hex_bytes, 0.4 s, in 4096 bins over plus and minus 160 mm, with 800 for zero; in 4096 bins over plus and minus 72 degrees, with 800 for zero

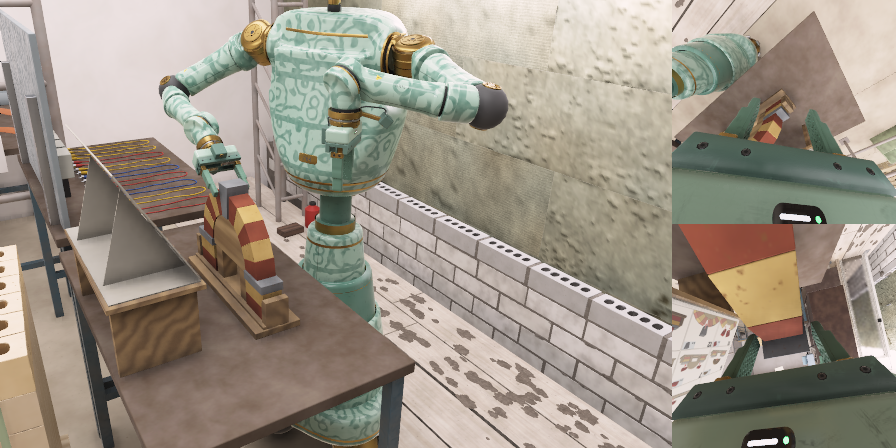R -254 515 1352, 46 54 -71, 84 1 55, 73. L 24 416 1161, -1 100 0, -30 -1 -96, 65. Base. Camera 800, 1 41 91, 100 -2 0

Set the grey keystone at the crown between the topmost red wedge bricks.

6C98CA4F4800800800566800800800800800800690800800800
